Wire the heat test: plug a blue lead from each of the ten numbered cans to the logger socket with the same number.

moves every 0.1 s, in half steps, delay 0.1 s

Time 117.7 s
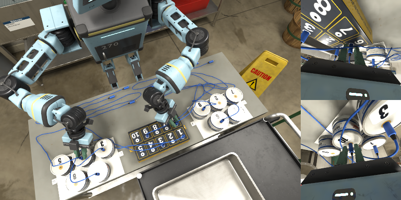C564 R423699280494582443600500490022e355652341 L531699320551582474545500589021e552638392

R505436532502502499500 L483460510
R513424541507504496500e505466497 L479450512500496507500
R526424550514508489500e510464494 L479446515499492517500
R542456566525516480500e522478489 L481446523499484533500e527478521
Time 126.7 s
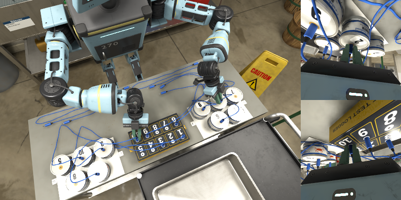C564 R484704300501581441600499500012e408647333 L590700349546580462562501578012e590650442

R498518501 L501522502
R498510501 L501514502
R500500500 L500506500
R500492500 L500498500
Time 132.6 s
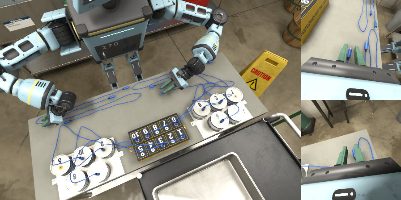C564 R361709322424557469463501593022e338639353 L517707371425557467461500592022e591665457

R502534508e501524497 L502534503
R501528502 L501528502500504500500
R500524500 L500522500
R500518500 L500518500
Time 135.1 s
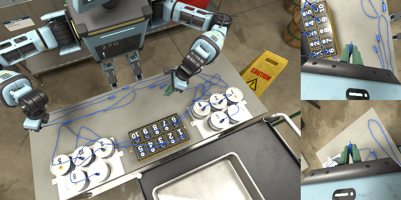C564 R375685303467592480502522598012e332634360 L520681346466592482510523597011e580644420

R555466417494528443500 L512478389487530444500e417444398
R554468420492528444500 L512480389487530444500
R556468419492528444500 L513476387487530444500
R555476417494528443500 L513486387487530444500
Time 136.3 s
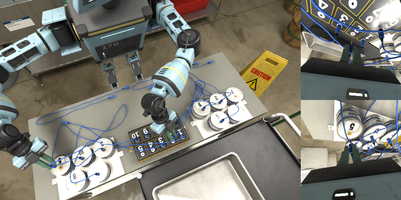C564 R398691269544582465562500578012e336641355 L526691299541582461569500572012e542637387

L500506500
hold
hold
hold
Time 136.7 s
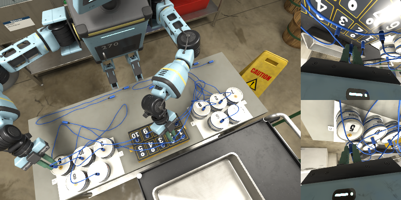C564 R398692269544582465562500578012e336641355 L526692299541582461569500572012e542638387

hold
hold
hold
R503512501 L502512499
R504524500 L505524497
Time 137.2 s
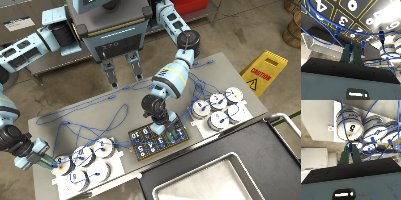C564 R398692269544582465562500578012e336642355 L526692299541583461569500572012e542638387

R503526498 L503526498
R501518497 L502520499
R500516500 L500516500
R500514500 L500514500
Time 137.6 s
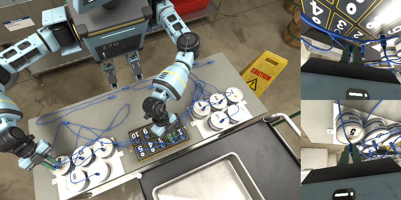C564 R399697268544582465562500578012e336643354 L527697299541583461569500572012e542641387

R500512500 L500512500
R500514500 L500512500
R500518500 L500514500
R500524500 L500516500
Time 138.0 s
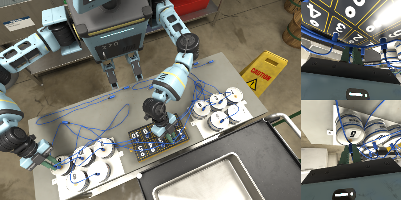C564 R399698269545582464562500578012e336643354 L527699299541582460569501572012e542642387

hold
hold
hold
hold
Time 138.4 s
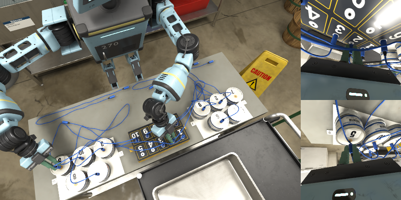C564 R399698269545581463563501578012e336644355 L527700299541582460569501572012e542643387

L499516498
L499524498
L500528500
R500522500 L502534499
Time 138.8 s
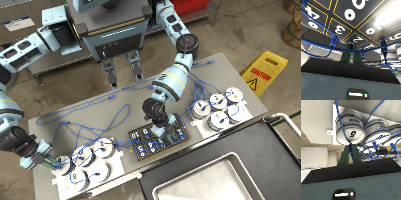C564 R399698269545581463563501578012e336644355 L527700299542581459569501572012e542643387

R500510500 L502536499
R500500500 L500530500
R501494497
R499496498
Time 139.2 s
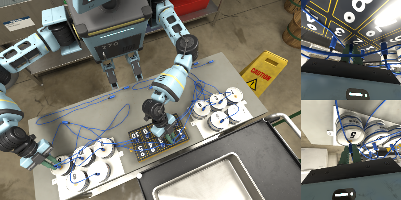C564 R399698269544582465562500578012e336643354 L527702299542581459569501572012e542644387

R499502498 L502522499
R501508497 L502514499
R501512497 L501504497
R501512497 L500496496e496488500
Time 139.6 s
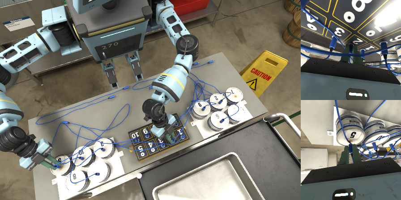C564 R399698269545582464562500578012e336644355 L527701299541582460569500572012e542644386

R499512498 Le495490499
L500494496500502500500
R498506501
hold
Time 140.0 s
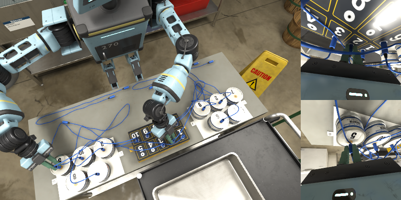C564 R399699269545582464562500578012e336644355 L527701299541583461570500572012e541643386

hold
R500508500 L501496497497500499510
R500510500 L501498497
R501512497 L499502498
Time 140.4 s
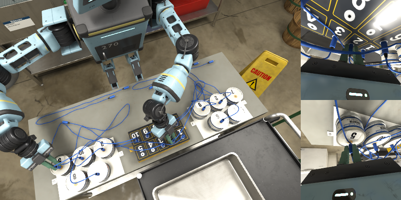C564 R399699269545582464562500578012e336644355 L527701298541582460569500572022e541643386

R501512497 L499506498
R501512497
hold
R502510499
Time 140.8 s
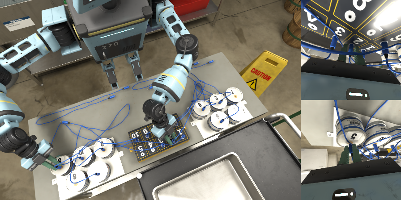C564 R399700269545582464562500578012e336644354 L526701298541582460570500572022e541643386

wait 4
L501502497
hold
L501502497
hold
hold
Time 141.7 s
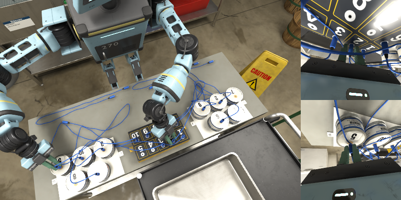C564 R399700269544582464562500578012e336644354 L527701298541582460570500572022e541643386

R499516498
R497524499
R497528499
R496532498
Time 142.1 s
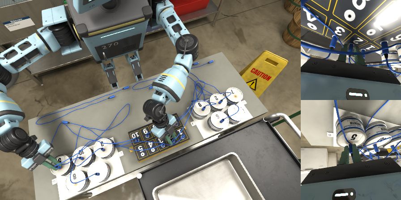C564 R399700269545581463562500578012e336645355 L527701299541582460570500572022e541643386

R496536498
R496532498
R496530498
R496528498e508494493
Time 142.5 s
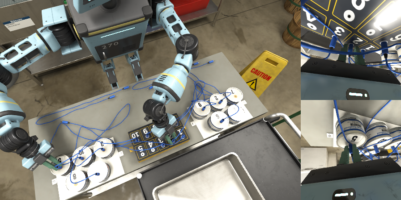C564 R399701269546581463562500578012e336645355 L527701299541582460570500572022e541643386

R496522498e506496494
R497514499e506496494
R497506499e504500495
R500498500e503494498
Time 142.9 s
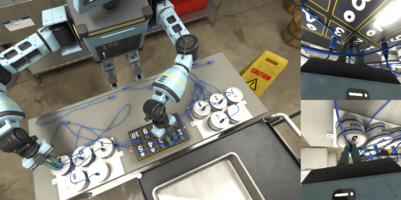C564 R399701269545582464562500578012e336644354 L527701298541582460570500572022e541643386

R500496500e502498499
Re502496499
hold
L500500500
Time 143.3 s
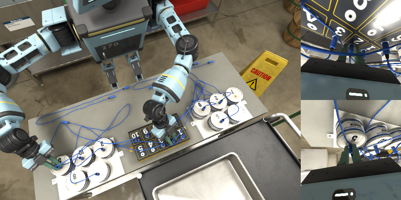C564 R399701269544582465562500578012e337644354 L527702298541582460570500572022e541643386

hold
R500496500500500500510 L499498503
R500498500 L496490505
L491478508
R498506501 L485462514
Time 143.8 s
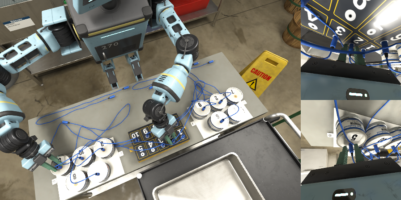C564 R399701269544582465562500578022e337643354 L526700299541582460570500572022e542642387

R497502502 L484446519502498503500
R496490505 L482434525503496510500
R491474508 L483434534503490517500
R487460513 L485448549506482529500e535470523
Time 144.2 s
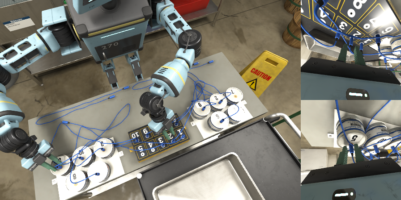C564 R398699269544582465562500578022e335643355 L522687303538585462568503573022e545635389

R483450518502498503500 L484470561508478540500e547482528
R481440523503498510500 L481496570508476544500
R484438531508494521500 L480516575509474546500
R488452545515490536500 L479524578511474545500
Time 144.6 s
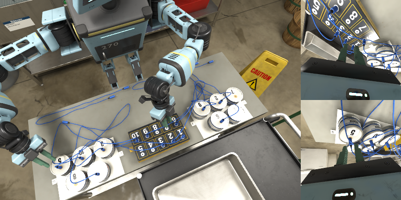C564 R394688274541585467561502579022e333640358 L518682317517594471552516584022e557635396

R489472556521488546500 L478524576509474546500
R487500564521486550500e523470484 L480526575509474546500e564536552
R488520568522484552500 L480526575509474546500e558536554
R488528568522484552500 L478526576509476546500e558542561
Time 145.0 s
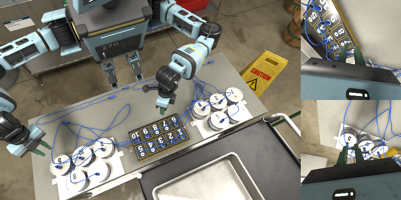C564 R391684286512598483551509586022e337634355 L514687334489597478527524593022e571643407

R488530568522486552500 L478524576509476546500
R488534568522486552500 L479526578511474545500
R489530567522486552500 L478522576509474546500
R490530569522486552500 L478524576508476544500
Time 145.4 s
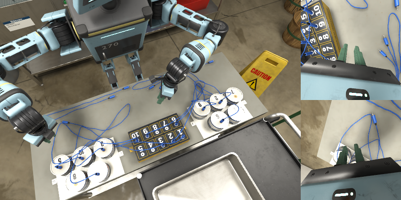C564 R389690301475597498537511592022e344632350 L509692351461590479501523597022e582653423

R489530567522484552500 L480524575508476544500
R489532567521484550500 L479524574509476546500e532536595
R490536565521486550500 L479526574508476544500e526530597
R491540559520486549500e565508465 L480530571507476542500e519528596
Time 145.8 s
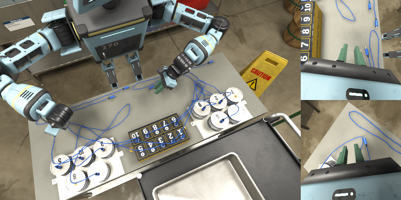C564 R386697316439579507521508597022e354632343 L505697367437573475476513596022e589661443

R495544545518488541500e569506467 L484536561508480537500
R497542530512492528500e555508476 L488536542506486525500
R498538515508496516500e539512483 L494534525502492515500
R498526508 L496524512
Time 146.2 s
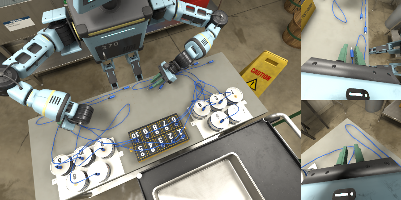C564 R385706325419558510512501599022e366634337 L502705379425559468461501592022e591666457

R500514504 L497514507
hold
hold
hold
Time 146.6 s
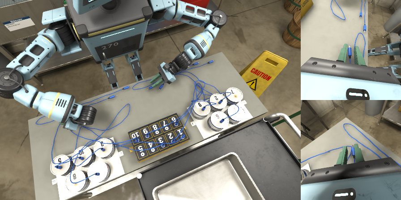C564 R385709326419557510512500599022e367635337 L501707380425557468461500592022e591666458

hold
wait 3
L497504499500490500500
R498504501 L496510500500478500500
R497516502500502500500 L497518502500474500500
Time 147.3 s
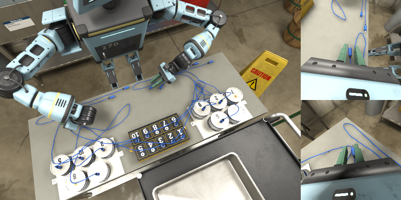C564 R385709326419558510512500599022e367635337 L501708380427557464456500590022e591666459

R495528503 L497522502500476500500
R497532502 L497526502500486500500
R498530501 L500526500
R500522500 L500522500
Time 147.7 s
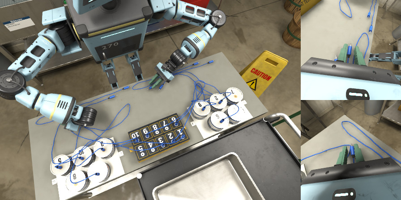C564 R384714327419558511513500599022e368639336 L500713380432557454444500583022e590669461

R500518500 L500516500
R500512500 L500512500
R500510500
R500510500502500499500
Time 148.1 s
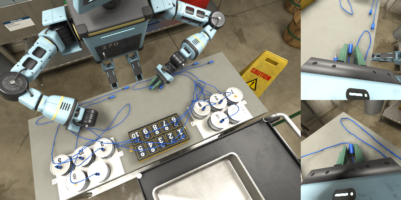C564 R384717327419557510513501599022e368640336 L500715380432557454444501583021e590670460

R500508500502500499478 L500508500502500499479
hold
hold
hold
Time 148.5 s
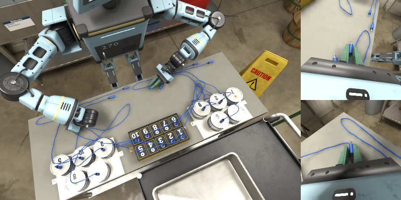C564 R384717326418556510513501599013e369640336 L500715381431556454444500583012e590670461

L504508495
hold
hold
R503496501 L508494493
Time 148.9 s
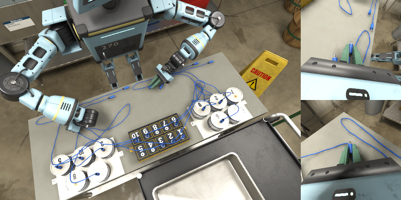C564 R384717326418556510513501599012e369640336 L500715381431556454444500583012e590670461

R508478498502500496500 L514478492
R516446495500502493500 L517446490500502493500
R524416493497502488500e481448514 L524416490501506486500e509452492
R530396489493502476500e470436523 L537400484502514473500e510440478
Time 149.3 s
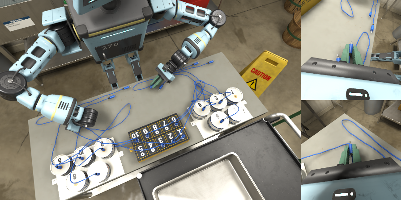C564 R386709326421560511514500599012e366634338 L503707379433560455445502584012e591664460

R542390484491504466500e464440526 L553400475503520463500e507442465
R566412474491506461500e493442519 L579424464503522458500
R592442463492506460500e526450505 L601452455504522456500
R611464456491504459500e537470496 L614470449504524456500
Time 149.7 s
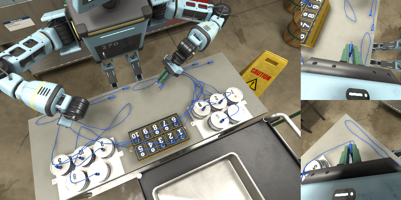C564 R399688321439579508518503598012e364621341 L517688373447577465460514591012e592653453

R616476453488504458500e543486490 L616478448504524456500
R615480454488504458500e544496487 L616480448503522454500
R615480454488506458500e540498490 L616480448503522454500
R616482453490506457500e540502490 L619482449503522454500
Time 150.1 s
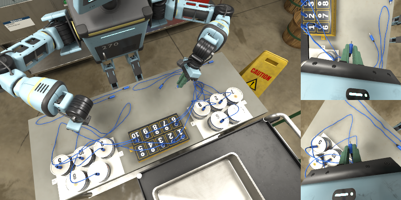C564 R424682310467594503522505597012e374619339 L542683362470592474483521596012e591647443

R618484452490504457500e541512487 L619482449503522454500
R616484453488504458500e542522484 L618480447503522454500
R615484454488506458500e541520487 L618482447504524453500
R616482453488506458500e541516491 L618482447501524452500
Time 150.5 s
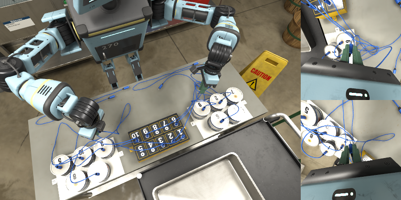C564 R450677300498600496528504596012e383622336 L568678351498598479507521598012e587642434

R616484453488506458500e548518490 L619484449501522452500
R618486452490506457500e546520491 L620482448501522452500
R615492454489504455500 L616486448501524452500
R595530461488504458500 L603516454503524454500
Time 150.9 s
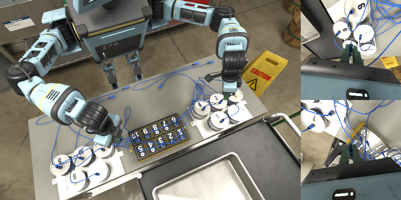C564 R476673289529595488533502594012e394626335 L593674340527594479530513595012e584638426

R572566468489506462500 L587546461502522457500
R543582479491506470500 L557568475501516467500e500526496
R520576490496504481500 L528570488499510479500e503526501
R505556497498500492500 L510556497500506488500e503522501
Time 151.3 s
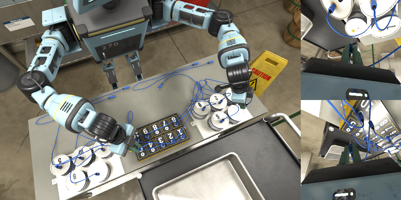C564 R489686284551584480536500593012e394638333 L609684333548584475544501590012e583643424

R503536498 L503536498500502496500
R503518501500500500500 L502518499
hold
hold
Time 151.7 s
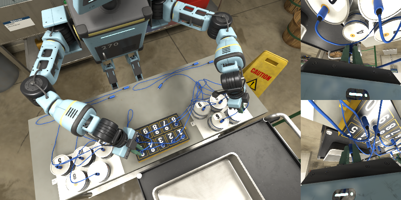C564 R490692283552583480536500593012e394641332 L610690333550583475545500589012e583645424

hold
hold
R502514496 L504512500
R506528494e512508500 L504522500
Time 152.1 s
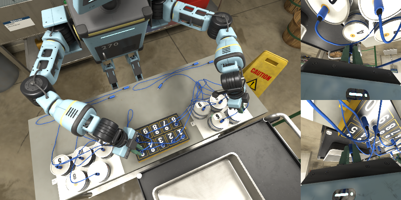C564 R490693283552583480536500593012e395641332 L610691333550583475545500589012e583645424

R505528497 L503526498
R502520499 L502520499
R498518501 L501516502
R500514500 L500512500
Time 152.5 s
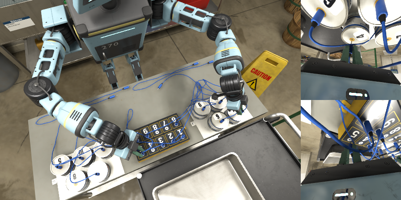C564 R491698283552583480536500593012e396643332 L611695332550583475545500589012e583647423

R500512500 L500514500
R500514500 L500514500
R500518500 L500514500
R500524500 L500516500
